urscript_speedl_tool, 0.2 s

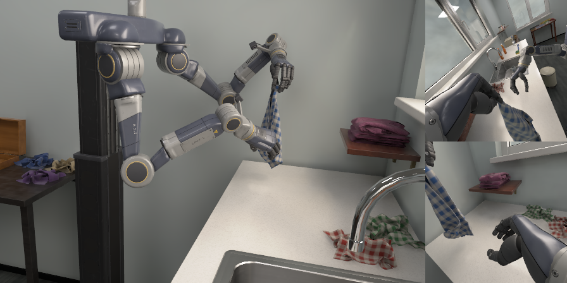R 184 340 1227, 7 71 70, 100 -5 -5, 34, tips 15 22 125, 21 71 125, 4 71 125, -13 72 122, -28 74 109. L 237 150 1392, -12 94 -33, -17 31 94, 0, tips 7 -51 120, 21 -45 124, 0 -56 129, -13 -47 122, -27 -49 109. Base. Camera 1442, 1 25 97, 100 -5 0

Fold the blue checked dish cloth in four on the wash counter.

speedl(in_tool([0.011, 0.011, 0.031, 0.01, 0.07, 0.08]), a=5) # right
rq_move(164) # right
set_thumb([0.000, 0.000, 0.000]) # right
set_index([0.000, 0.000, 0.000]) # right
set_middle([0.000, 0.000, 0.000]) # right
set_ring([0.000, 0.000, 0.000]) # right
set_little([0.000, 0.000, 0.000]) # right
speedl(in_tool([0.000, 0.000, 0.000, 0.00, 0.00, 0.00]), a=5) # left
rq_move(255) # left
set_thumb([0.000, 0.000, 0.000]) # left
set_index([0.000, 0.000, 0.000]) # left
set_middle([0.000, 0.000, 0.000]) # left
set_ring([0.000, 0.000, 0.000]) # left
set_little([0.000, 0.000, 0.000]) # left
set_base([0.000, 0.000, 0.00])
